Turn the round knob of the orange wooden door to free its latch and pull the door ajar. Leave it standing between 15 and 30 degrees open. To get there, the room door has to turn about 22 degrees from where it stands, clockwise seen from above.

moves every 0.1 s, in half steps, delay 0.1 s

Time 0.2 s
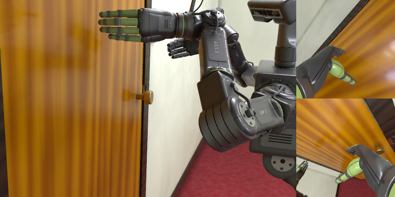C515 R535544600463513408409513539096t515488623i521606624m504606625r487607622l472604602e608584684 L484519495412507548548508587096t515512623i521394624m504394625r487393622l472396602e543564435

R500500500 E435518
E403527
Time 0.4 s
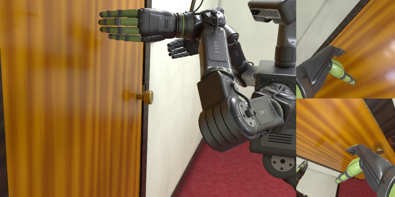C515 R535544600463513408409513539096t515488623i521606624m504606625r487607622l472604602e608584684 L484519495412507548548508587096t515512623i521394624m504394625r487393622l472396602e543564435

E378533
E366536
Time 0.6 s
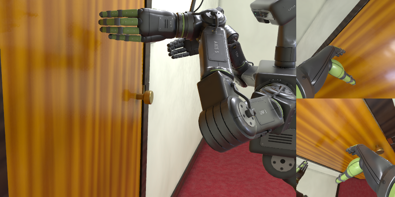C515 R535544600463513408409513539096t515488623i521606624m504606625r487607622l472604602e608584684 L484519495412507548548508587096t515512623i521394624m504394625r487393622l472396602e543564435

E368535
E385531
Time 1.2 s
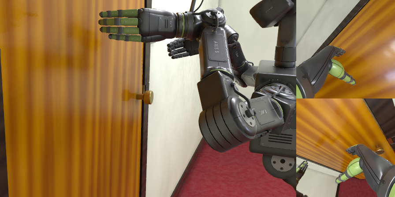C515 R535544600463513408409513539096t515488623i521606624m504606625r487607622l472604602e608584684 L484519495412507548548508587096t515512623i521394624m504394625r487393622l472396602e543564435

hold
hold
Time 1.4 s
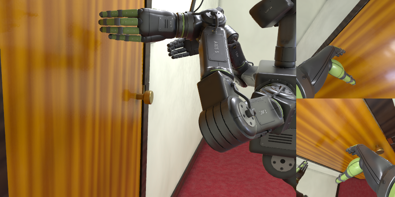C515 R535544600463513408409513539096t515488623i521606624m504606625r487607622l472604602e608584684 L484519495412507548548508587096t515512623i521394624m504394625r487393622l472396602e543564435

hold
hold
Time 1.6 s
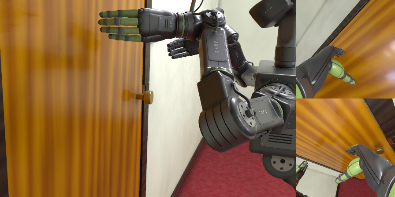C515 R535544600463513408409513539096t515488623i521606624m504606625r487607622l472604602e608584684 L484519495412507548548508587096t515512623i521394624m504394625r487393622l472396602e543564435

R495508504494494495500t500505501i500495501m500495500r500495500l500497502 L504500492500502500500
R488520507486488488500 L511500482
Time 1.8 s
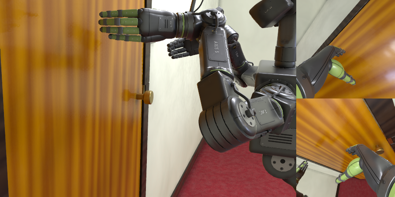C515 R535544600464512408409514538096t515488623i521605624m504606625r487606622l472604602e608584684 L484519495412507548548508587096t515512623i521394624m504394625r487393622l472396602e543564435

R480534510477482479500t500505501i500495501m500495500r500495500l500497502 L519500469500504500500
R477544512468476474500t500505501m500499500r500497500l500497501 L526500458500506503500
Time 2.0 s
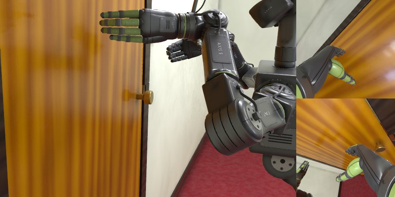C515 R533547601470508405408522532094t515493624i521601625m504602625r488602622l472602604e609586684 L486519492413507549549508587096t515512623i521394624m504394625r487393622l472396602e545564433

R475552513459474471500t500515502i500492501m500497500 L533500453501506502500
R475558513455476469500t500506501i500498500m500498500 L537498453500506500500
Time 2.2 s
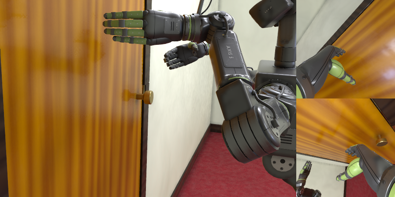C515 R531552602480498402408535518089t515496625i521599626m504601625r488600622l472599605e610591683 L489519487414506551551508586096t515512623i521394624m504394625r487393622l472396602e553566429

R478562511452476468500t500512501i500494501m500496500 L540498453500506500500
R482562509449478468500t500492499i500504499m500499500l501498501 L541498455503506500500
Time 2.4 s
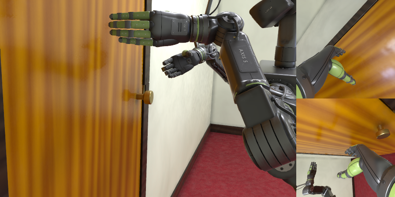C515 R528558603488482402412548502080t515503626i521595626m504599625r488600622l472599605e611598681 L493519482415506553553508584096t515512623i521394624m504394625r487393622l472396602e562568425

R487562510449480468500 L544498458503506500500
R490562510449480471500m500501500 L543498461
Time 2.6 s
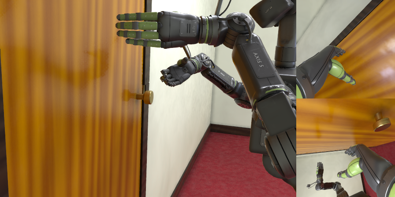C515 R527565604493464407419557484081t515501626i521596626m504598625r488600622l472598605e611607677 L497519477416505555555507583096t515512623i521394624m504394625r487393622l472396602e571571423

R493562510447482472500 L536496468501502502500e549522499
R494560512447484472500 L528498477
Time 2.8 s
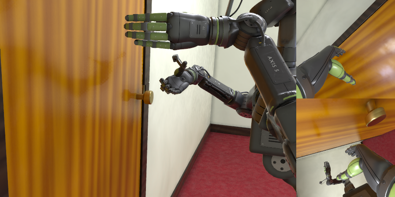C515 R526571606495447415428561466088t515496625i521599625m504598625r488600622l473597606e612616672 L502519473417505555555507583096t515512623i521394624m504394625r487393622l472396602e580573422

R495556514447484472500 L519498486
R498556514445484473500 L511498494
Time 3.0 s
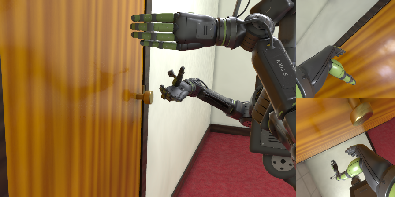C515 R525577608493432427437559450088t515495625i521599625m504598625r488600622l473597606e614625666 L505519471417504556556507583096t515512623i521394624m504394625r487393622l472396602e584576422

R497554517444486474500 L504498499
R497554517444488474500
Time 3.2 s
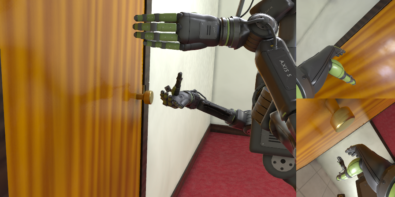C515 R525582610489419443446553434089t515495625i521599625m504598625r488600622l473597606e617632659 L506519470417504556556507583096t515512623i521394624m504394625r487393622l472396602e585576422

R495552516445490473500
R495550516445490473500
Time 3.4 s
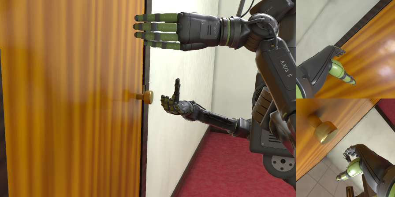C515 R524588612483409461454542422089t515495625i521599625m504598625r488600622l473597606e619638651 L506519470417504556556507583096t515512623i521394624m504394625r487393622l472396602e585576422

R492550516444490474500
R489550516443490473500
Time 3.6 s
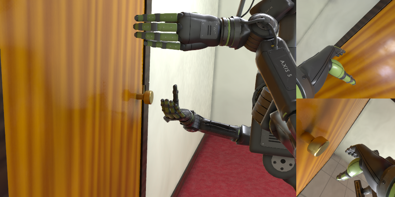C515 R523593614475405480461529412089t515495625i521599625m504598625r488600622l473597606e622642645 L506519470417504556556507583096t515512623i521394624m504394625r487393622l472396602e585576422

R486548515444488472500
R486546515445488473500
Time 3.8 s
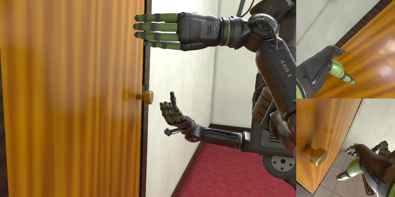C515 R522599617465406499468513406089t515495625i521599625m504598625r488600622l473597606e624645638 L506519470417504556556507583096t515512623i521394624m504394625r487393622l472396602e585576422

R483546515445490473500
R482544513447490475500
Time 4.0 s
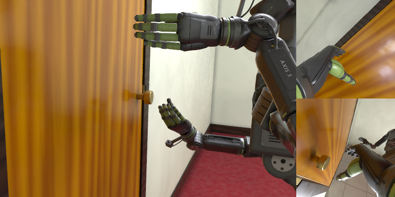C515 R520604619456412516473496404089t515495625i521599625m504598625r488600622l473597606e625647632 L506519470417504556556507583096t515512623i521394624m504394625r487393622l472396602e585576422

R484536512455492479500
R486528511464494482500
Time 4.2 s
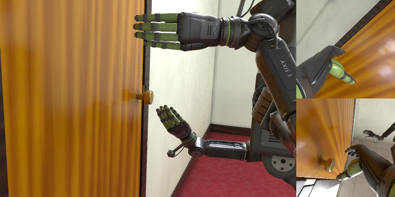C515 R517609621447421531475480405089t515495625i521599625m504598625r488600622l473597606e627649627 L506519470417504556556507583096t515512623i521394624m504394625r487393622l472396602e585576422

R490520510476496488500
R495512506487498492500
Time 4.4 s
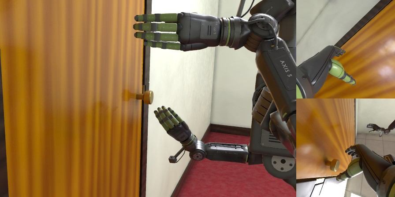C515 R516612622442428539476470408089t515495625i521599625m504598625r488600622l473597606e628649623 L506519470417504556556507583096t515512623i521394624m504394625r487393622l472396602e585576422

hold
R500500503497500500500
